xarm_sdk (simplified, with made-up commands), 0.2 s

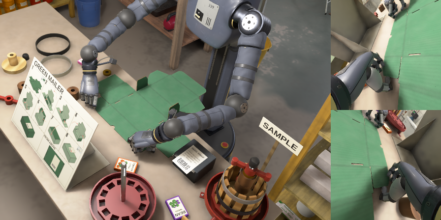R 643 -69 -3, 2 4 -100, 50 86 5, 21, tips 16 21 106, 17 71 107, 7 43 75, -10 40 66, -22 39 60. L 615 251 -3, 3 -4 -100, -65 76 -5, 22, tips 16 -21 107, 17 -71 107, 6 -43 74, -10 -40 66, -21 -39 59. Base. Camera 1146 917 1140, -47 -50 -73, -79 61 10
right.set_servo_cartesian([642.7, -68.9, -2.8, 177.3, 0.0, 149.8])
right.set_gripper_position(189)
right.move_thumb(15.8, 21.0, 106.4)
right.move_index(16.8, 71.4, 106.7)
right.move_middle(6.5, 43.3, 74.5)
right.move_ring(-9.5, 40.2, 66.2)
right.move_little(-21.7, 38.8, 60.0)
left.set_servo_cartesian([614.6, 251.3, -2.8, -177.0, -0.2, -139.6])
left.set_gripper_position(193)
left.move_thumb(16.0, -20.6, 106.7)
left.move_index(16.8, -71.3, 106.7)
left.move_middle(6.3, -43.5, 74.4)
left.move_ring(-9.8, -40.1, 66.0)
left.move_little(-21.0, -39.2, 59.1)
base.move(0.0, 0.0, 0.0)

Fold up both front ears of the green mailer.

right.set_servo_cartesian([642.3, -60.7, -4.0, 177.3, -0.1, 149.8])
right.set_gripper_position(185)
right.move_thumb(16.7, 21.7, 106.1)
right.move_index(16.3, 72.4, 107.4)
right.move_middle(6.5, 43.3, 74.6)
right.move_ring(-9.5, 40.2, 66.3)
right.move_little(-21.5, 39.3, 59.6)
left.set_servo_cartesian([615.1, 243.0, -6.1, -177.1, -0.4, -139.7])
left.set_gripper_position(190)
left.move_thumb(16.2, -21.3, 106.2)
left.move_index(16.2, -72.6, 107.6)
left.move_middle(5.8, -43.5, 74.3)
left.move_ring(-9.9, -40.6, 66.1)
left.move_little(-21.5, -38.5, 59.7)
base.move(0.1, 0.0, 0.0)
